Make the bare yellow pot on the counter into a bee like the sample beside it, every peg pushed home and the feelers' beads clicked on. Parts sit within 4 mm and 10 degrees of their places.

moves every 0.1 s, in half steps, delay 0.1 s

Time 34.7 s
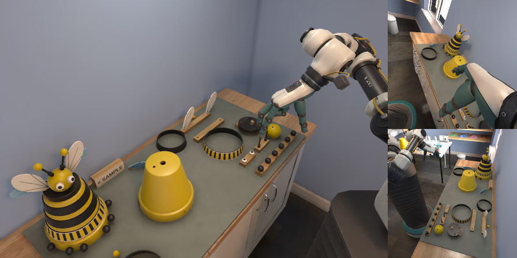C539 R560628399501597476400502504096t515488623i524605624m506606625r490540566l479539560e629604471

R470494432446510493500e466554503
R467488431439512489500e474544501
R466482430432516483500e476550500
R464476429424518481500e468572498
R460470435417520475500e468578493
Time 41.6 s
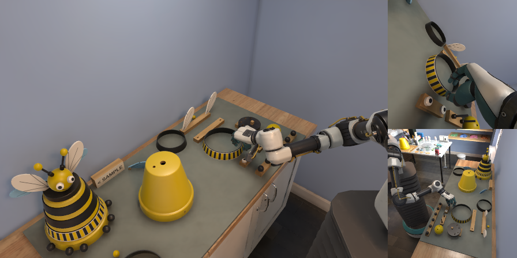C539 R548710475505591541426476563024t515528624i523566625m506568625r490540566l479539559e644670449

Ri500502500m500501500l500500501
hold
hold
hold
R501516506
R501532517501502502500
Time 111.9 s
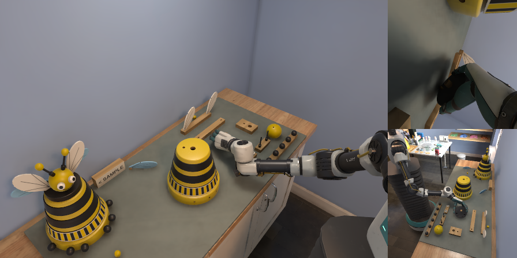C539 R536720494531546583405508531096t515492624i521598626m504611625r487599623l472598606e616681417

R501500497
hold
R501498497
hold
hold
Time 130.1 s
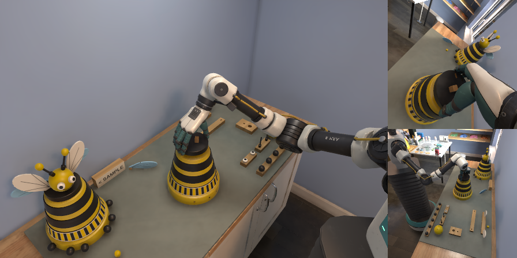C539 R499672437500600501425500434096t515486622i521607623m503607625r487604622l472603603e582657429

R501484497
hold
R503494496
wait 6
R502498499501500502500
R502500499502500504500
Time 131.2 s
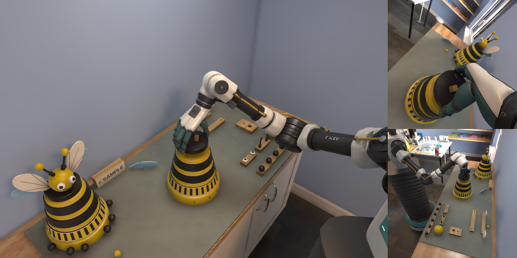C539 R499671437500600501425500434096t515486622i521607623m503607625r487604622l472603603e582656429

R502502499
R503504496t500519504i498490503m501491501r501495501
R503508496
R503508496
R501508497
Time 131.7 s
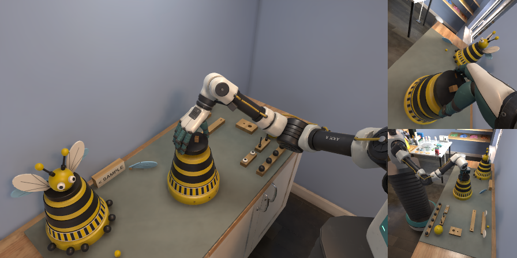C539 R499673437499600501425500434096t515486622i520607623m504607625r487604622l472603603e583657429

R501508497
R501506497
R503506496
R503506496
R504506498
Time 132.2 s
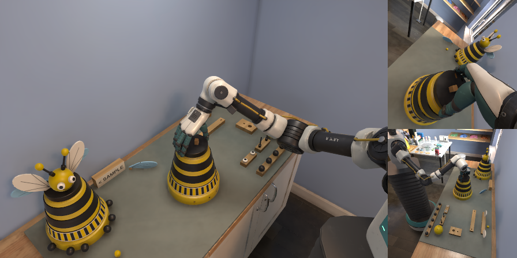C539 R499675437499600501425500434096t515486622i520607623m504607625r487604622l472603603e584658429

R502504499
hold
hold
R501496497500500500500
hold
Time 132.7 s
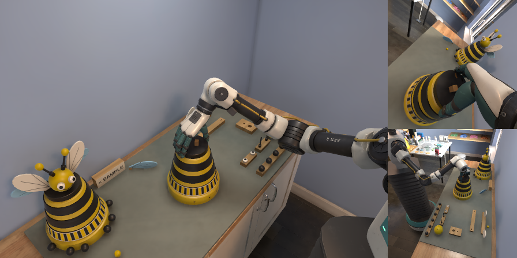C539 R499676437498600501425499434096t515486622i520607623m504607625r488604622l472603603e584658429

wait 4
Rt499510503i500495502m500496501r501498500
R503498496t499500500i500499500m500500501r500500501
Rt500498500i500502499m500502499r500502500l500502499
Rt500497499i500504497m500504497r500504498l500505497
Rt501494497i500511493m500510493r500510494l500510493
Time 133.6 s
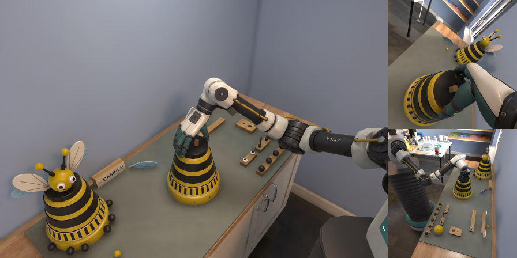C539 R499677437498600501425499434096t515482621i520609622m503609624r487606622l472605602e584658429

Rt500491494m500510494r500510495l500508495
Rt500495496i500504498m500504498r500507497l500504497
Rt500500499i500498502
hold
Rt500503501l499503498
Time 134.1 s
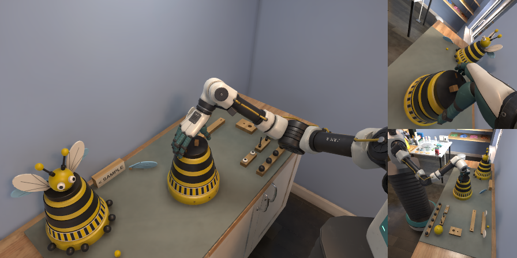C539 R499677437498600501425499434096t515477617i520616618m503616620r487615617l472610599e584659429

hold
Ri501499500l499503498
hold
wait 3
R504486498
R504468498
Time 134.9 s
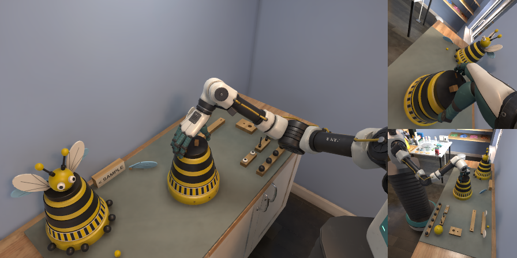C539 R499677437498600501425499434096t515479618i521614619m503615620r487615617l471612596e584659429

R504454498
R503454496
R503464496
hold
hold
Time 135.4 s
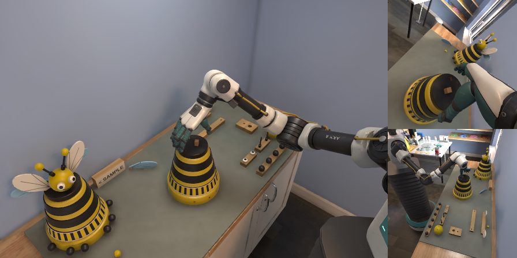C539 R499668437498600501425499434096t515479618i521614619m503615620r487615617l471612596e582655430

hold
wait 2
R509486514501508497500
R515476533502516495500
R522460551501524493500
R526452559503530492500
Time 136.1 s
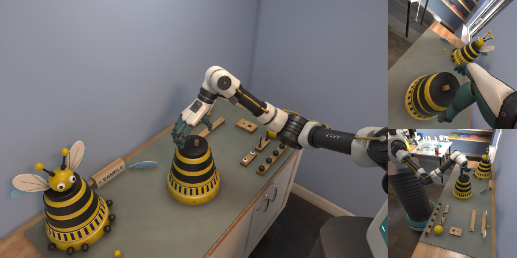C539 R500666440500600502422501438096t515479618i521614619m503615620r487615617l471612596e583654431

R526450559502534490500
R522456551502536490500
R519466544502536490500
R517474541503536492500
R515484537503536492500
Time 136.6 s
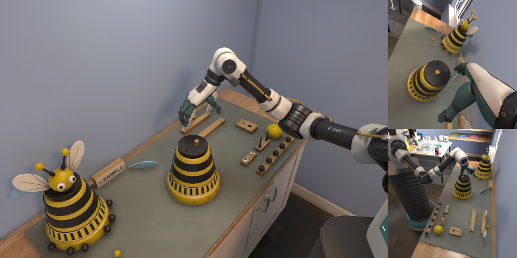C539 R507655456510600501406509466096t515479618i521614619m503615620r487615617l471612596e585646436

R516490534500536491500
R516496534500536491500
R516500534500536491500
R515506533500536491500
R515508533501536493500
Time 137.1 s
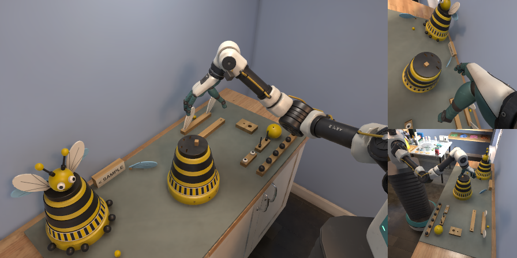C539 R510654464516599497401516494096t515479618i521614619m503615620r487615617l471612596e585645436

R518508533501536493500
R520508537498536492500
R521508539498536492500
R521504543498536492500
R523500549498536492500
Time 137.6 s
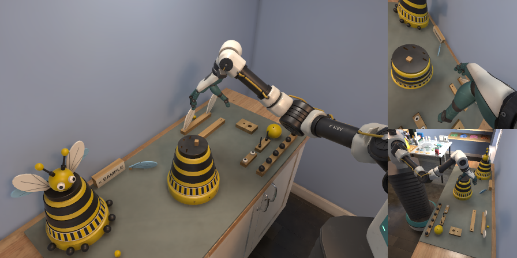C539 R515658475522597489407524528096t515479618i521614619m503615620r487615617l471612596e585644437

R527496552498536492500
R528490553498532492500
R528486553499528494500
R522486541500520496500
R516488530501514497500
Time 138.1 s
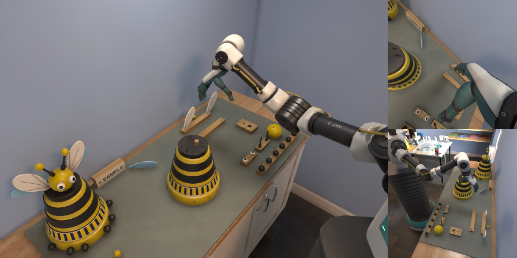C539 R521657489523595480420530552096t515479618i521614619m503615620r487615617l471612596e580639436

R510492513
R505496502502502499500
R503496496
hold
hold
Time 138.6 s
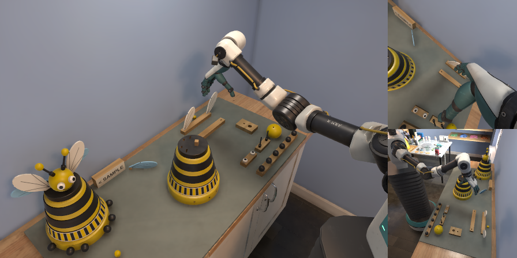C539 R523656492524595480423531556096t515479618i521614619m503615620r487615617l471612596e579637436

B501501500
B506504501
B512508502
B518513502
B524517503
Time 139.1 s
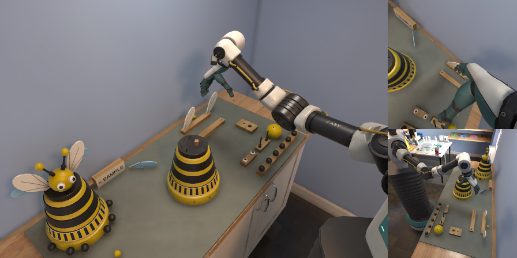C539 R521656491523595480423531556096t515479618i521614619m503615620r487615617l471612596e576637434

B529521504
B533524505
R501498497 B538527505
B542530505
B544531506
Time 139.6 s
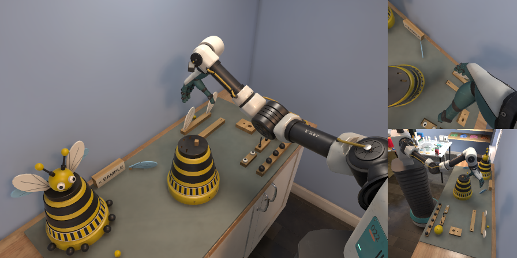C539 R498655477524595480422531554096t515479618i521614619m503615620r487615617l471612596e552637420

B546533507
B548534507
B547534506
B548534506
B547533506
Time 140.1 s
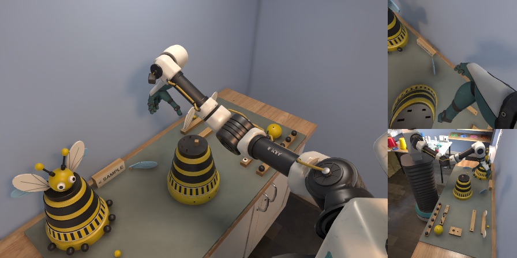C539 R466656457525595481421531552096t515479618i521614619m503615620r487615617l471612596e522637402

B544532506
B542531506
B539528506
B535525505
B530521504
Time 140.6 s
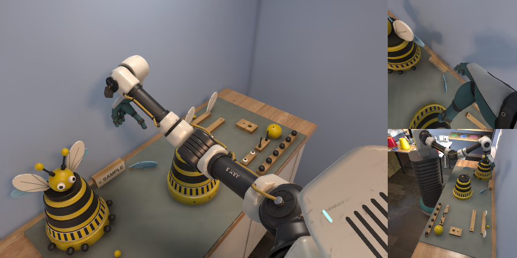C539 R439656439525595482420531551096t515479618i521614619m503615620r487615617l471612596e497637386

B525517503
B519513503
B513510502
B507506501
hold
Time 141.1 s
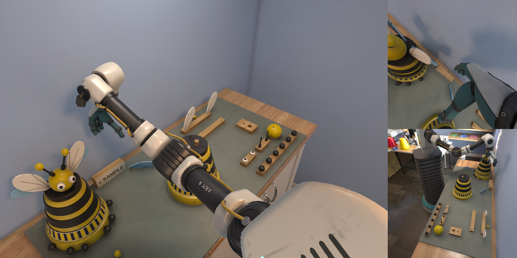C539 R426656431525595482419531550096t515479618i521614619m503615620r487615617l471612596e487637380

hold
hold
hold
hold
hold
